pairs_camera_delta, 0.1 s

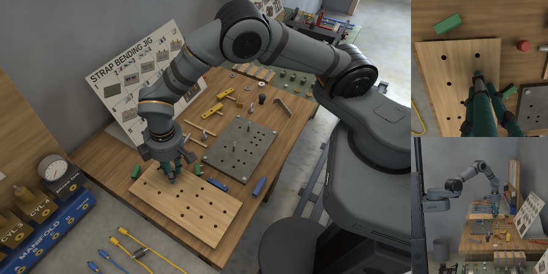R -104 114 811, 2 63 77, -11 -77 63, 28. Base. Camera 741, -2 -63 -77

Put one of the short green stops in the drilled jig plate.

position x=-2 y=-16 z=-19 rotation rx=+0.1 ry=+0.0 rz=+0.0 | base forward=+0 left=+0 turn_left=+0.0
